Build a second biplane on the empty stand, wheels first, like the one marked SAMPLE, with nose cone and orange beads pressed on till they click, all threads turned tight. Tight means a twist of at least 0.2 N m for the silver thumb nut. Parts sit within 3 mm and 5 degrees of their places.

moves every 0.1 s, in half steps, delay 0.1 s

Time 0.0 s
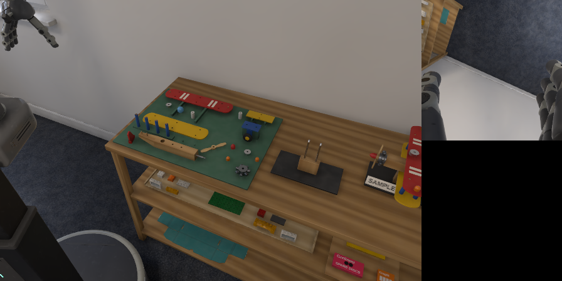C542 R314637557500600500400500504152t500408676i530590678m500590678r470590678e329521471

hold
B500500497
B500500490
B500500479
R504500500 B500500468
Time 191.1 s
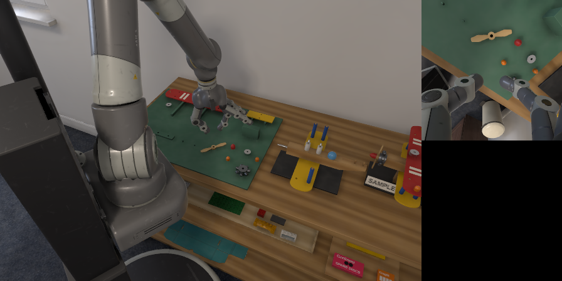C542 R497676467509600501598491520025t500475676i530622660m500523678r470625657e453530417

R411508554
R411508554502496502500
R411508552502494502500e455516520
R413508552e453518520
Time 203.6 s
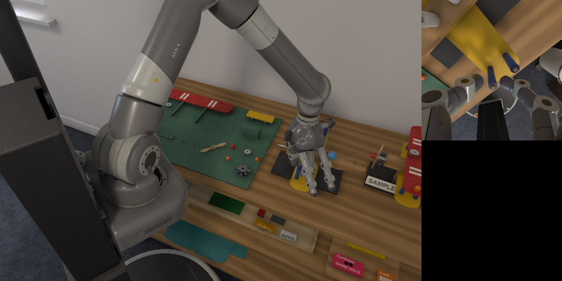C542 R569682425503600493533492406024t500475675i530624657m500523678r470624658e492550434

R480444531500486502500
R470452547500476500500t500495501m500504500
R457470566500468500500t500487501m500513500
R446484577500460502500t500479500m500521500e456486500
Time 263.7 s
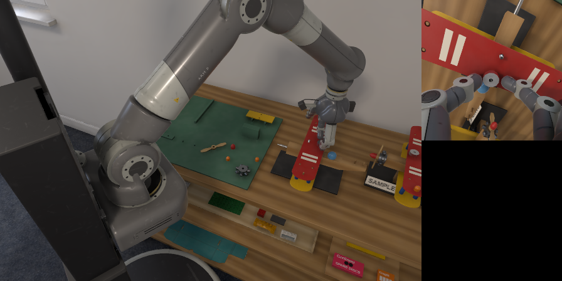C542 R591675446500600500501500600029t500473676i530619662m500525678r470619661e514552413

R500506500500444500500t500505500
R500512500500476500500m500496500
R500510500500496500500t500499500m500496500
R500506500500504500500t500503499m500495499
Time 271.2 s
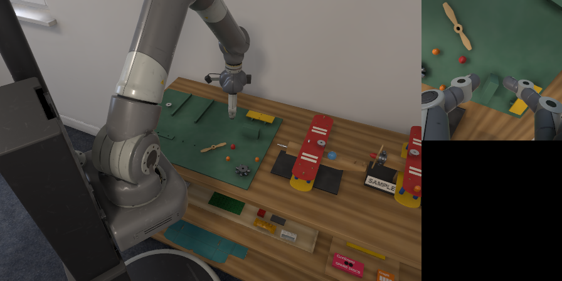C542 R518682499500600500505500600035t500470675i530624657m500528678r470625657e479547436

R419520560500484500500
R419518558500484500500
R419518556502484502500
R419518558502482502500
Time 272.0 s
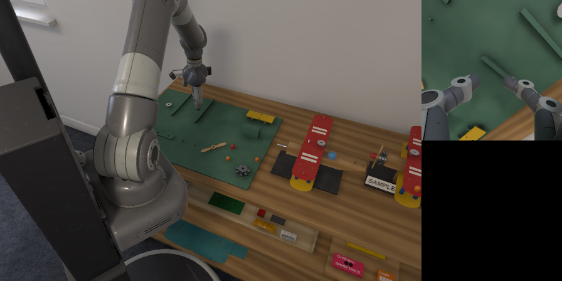C542 R482690525500600500479500598035t500470675i530624657m500528678r470625657e466559451

R419520558502482500500
R421518556502484500500
R423518556502484500500
R429518551502484500500
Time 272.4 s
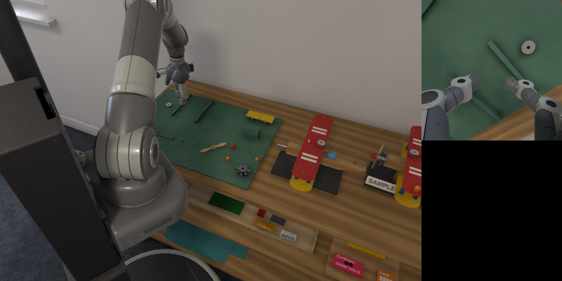C542 R464695538500600499466500594035t500470675i530624657m500528678r470625657e458569459

R440514543502488500500
R457508530502492500500
R473506519502494500500
R490504510
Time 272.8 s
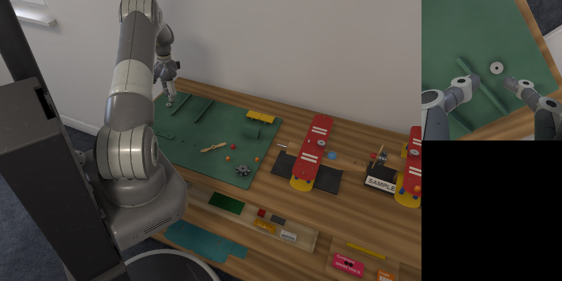C542 R449698550500600500456500590035t500470675i530624657m500528678r470625657e451579464

hold
hold
hold
R500504500
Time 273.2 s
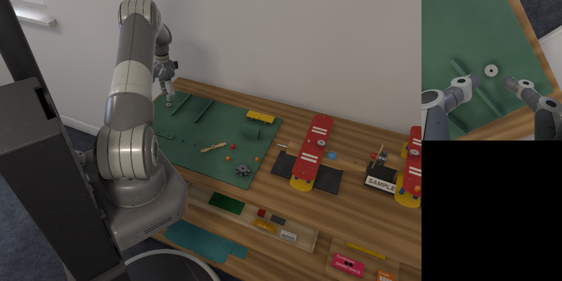C542 R447699551500600500455500589035t500470675i530624657m500528678r470625657e451580465

R500510500
R500518500
R500526500
R500532498
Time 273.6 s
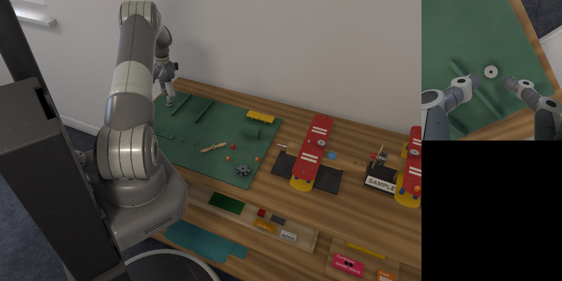C542 R447701551500600500455500589035t500470675i530624657m500528678r470625657e451582465

R502532498
R502526500
R500520500
R498512500
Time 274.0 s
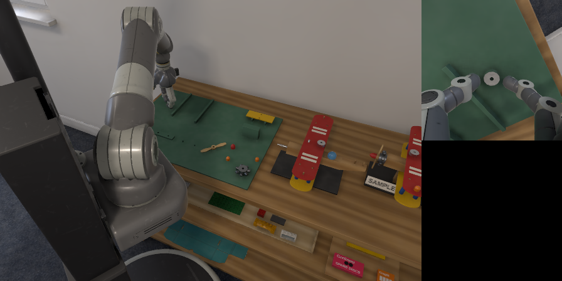C542 R447708551500600500455500589035t500470675i530624657m500528678r470625657e451586467

R500506500
R500502500
hold
Rt500503501m500497501
Rt500510501m500490501
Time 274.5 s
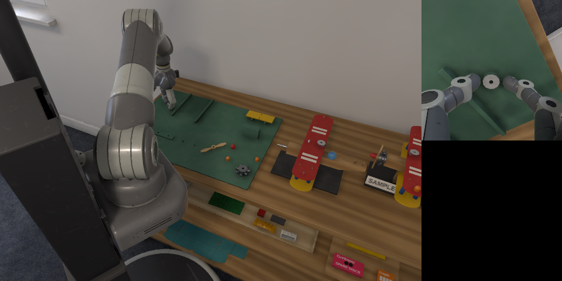C542 R447710551500600500455500589035t500470675i530624657m500528678r470625657e451587467

Rt500502499i500499501m500496499r500499501
Rt500507498i500493506m500491497r500494505
Rt500508497m500489496r500493506
Ri500492506m500490497r500493506
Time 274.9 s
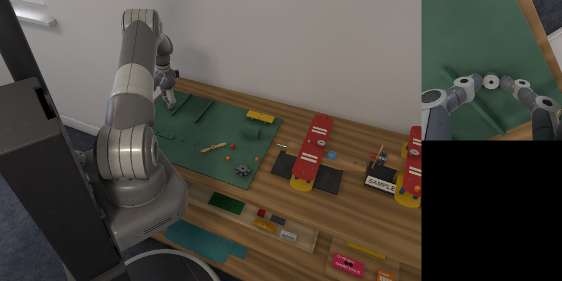C542 R447710551500600500455500589024t500474675i530621660m500521677r470622659e451587467

Ri500492506r500492506
R500498500i500492506r500492506
R500494500i500492505m500491498r500492506
R500486500i500492505r500492505
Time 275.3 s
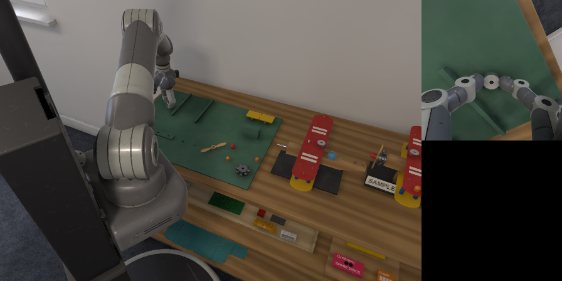C542 R447710551500600500455500589022t500476675i530613666m500521677r470614666e451587467

R500478500i500492505r500492505
R500472498i500492505
R500468498i500492505r500493504
R502472500
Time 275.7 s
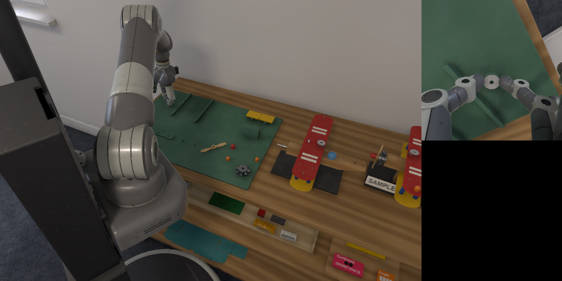C542 R447704551500600501455500589022t500476675i530603673m500521678r470605672e451584466

R502482500
R500490500
Rt500506499r500498501
hold
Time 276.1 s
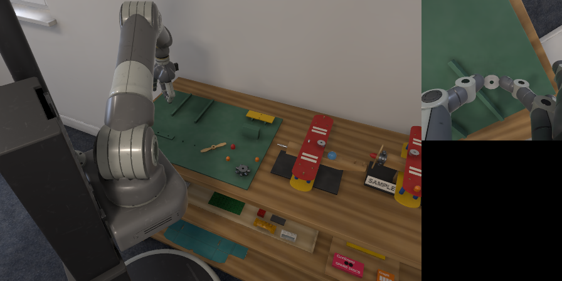C542 R447701551500600501455500589022t500476675i530598675m500521678r470600674e451581465

hold
R510498492
R523494483
R539486472
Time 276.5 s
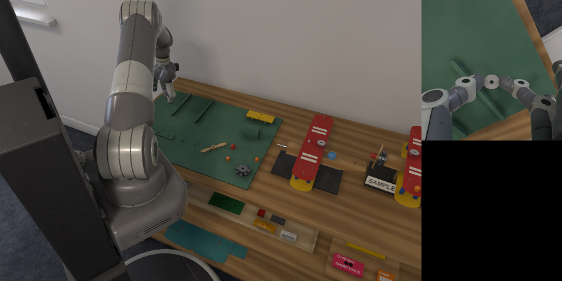C542 R449701550500600500455500589022t500476676i530598675m500521678r470599675e451581465

R554482461500502500500
R567480449
R575478444498502502500
R579476440498504500500
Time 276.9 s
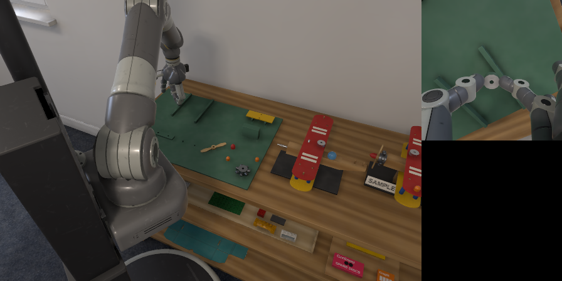C542 R459697542500600501455499590022t500476676i530598675m500521678r470599675e458571460

R581476440
R579476440500502500500e534456464
R579476440e532460463
R579476440498504500500
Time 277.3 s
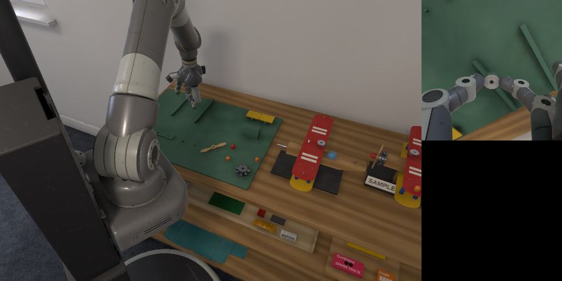C542 R477692528500600501457499590022t500476676i530598675m500521678r470599675e467560452

R581476442
R581478442
R581478440500502500500
R581478440500504500500
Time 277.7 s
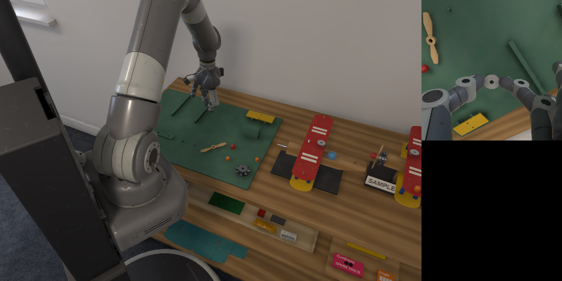C542 R497687513500600501459499591022t500476676i530598675m500521678r470599675e475552443

R579478440
R579478442498502500500
R581478440498504500500
R581478440
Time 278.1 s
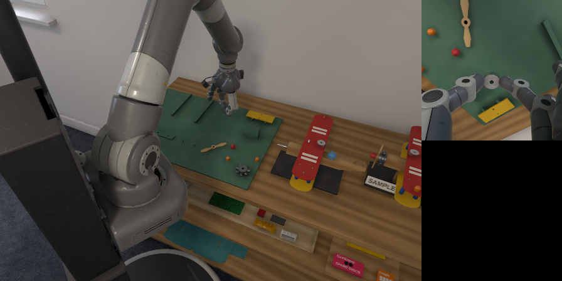C542 R515681500500600501461499592022t500476676i530598675m500521678r470599675e483547434

R581478440500502500500
R581478442500502500500
R579480440
R579480440498504500500
